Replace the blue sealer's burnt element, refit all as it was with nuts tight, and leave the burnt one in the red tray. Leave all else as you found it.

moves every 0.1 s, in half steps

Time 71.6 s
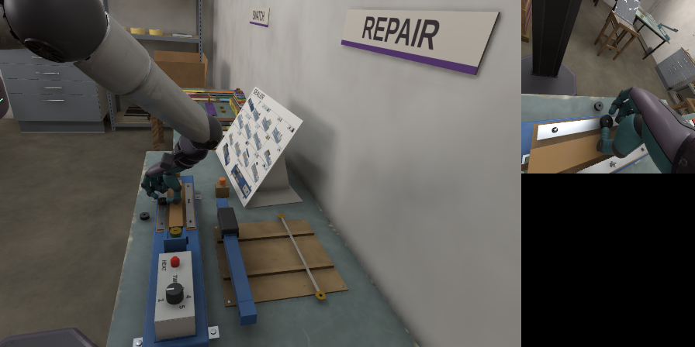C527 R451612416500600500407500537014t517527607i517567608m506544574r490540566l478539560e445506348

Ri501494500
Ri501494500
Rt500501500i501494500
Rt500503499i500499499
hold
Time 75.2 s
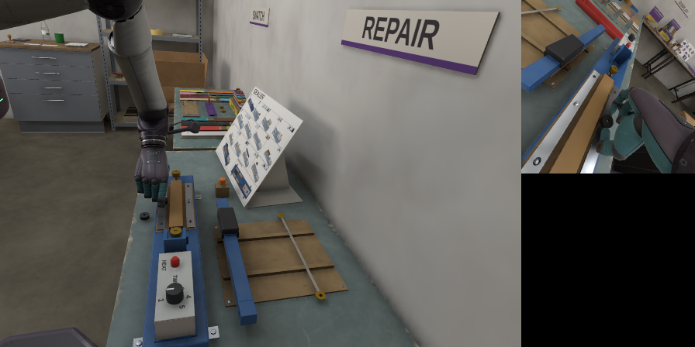C527 R451612415500600500523500403018t517524606i517570608m506544570r490541560l478539555e446495383

R484500510m500499504r500499505l501500502
R489500516m500500503r500499505
R508500515r500500502
R526500516r500500501l500500502
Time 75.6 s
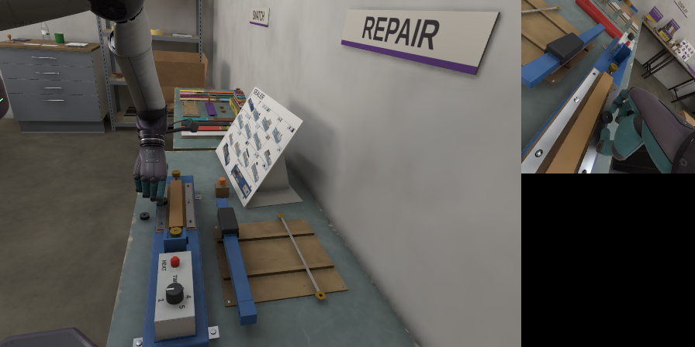C527 R449612417500600500523500403018t517525606i517571608m506544574r490540565l479539557e446496385

R533500520
R532500503i501496499l500500502
R527500468i501495498e503498468
R513500445
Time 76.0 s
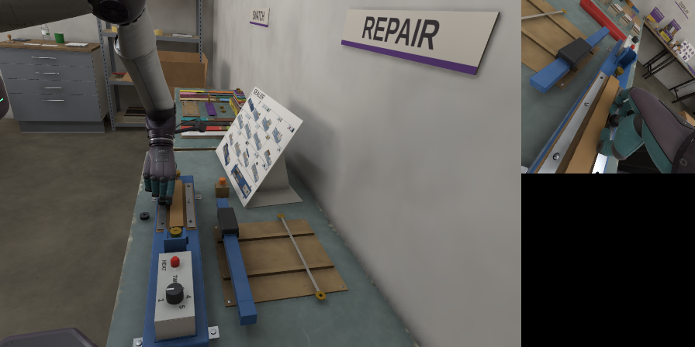C527 R455613418500600500523500403017t517524606i517568608m506544574r490540566l479539559e446497385

R493498456i499500500
R473498479
R459498493
R453500488i500501500
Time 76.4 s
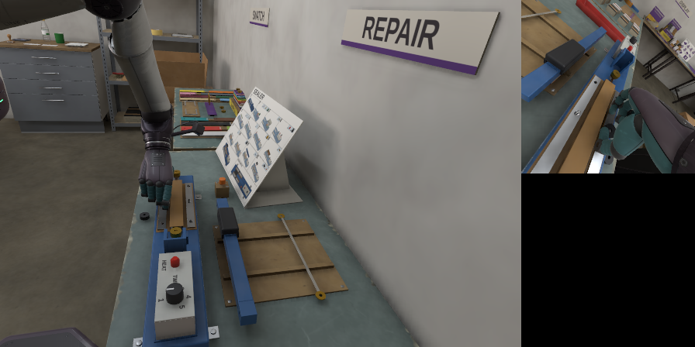C527 R453612413500600500522500403017t521525606i517568608m506544574r490540566l479539559e446495381

R451502480t495500500
R457502491t493502500
R468502525t493503499
R486500546t496503499
